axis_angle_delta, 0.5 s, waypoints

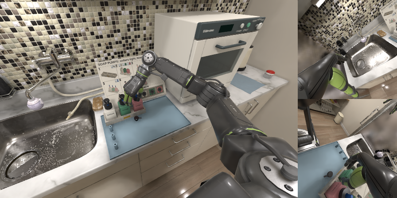R 523 -184 998, 14 4 -99, -31 95 0, 35, tips 15 21 125, 24 72 126, 6 72 125, -10 40 66, -21 39 59. L 362 421 1269, 0 0 -100, -100 0 0, 96, tips 15 12 123, 21 -106 124, 4 -106 125, -13 -107 122, -28 -104 102. Base. Head -28 41. Camera 96 -40 1406, 66 -35 -66, -47 -88 0

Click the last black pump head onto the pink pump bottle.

right position: -0.3 -0.1 -9.5; rotation: 0.10 -0.84 0.54 5.5; gripper: 3.6; thumb: 0.0 0.0 0.0; index: 0.0 0.0 0.0; middle: 0.0 0.0 0.0; ring: 0.0 0.0 0.0; little: 0.0 0.0 0.0
left position: 0.1 0.1 -0.1
base: 0.0 0.0 0.0
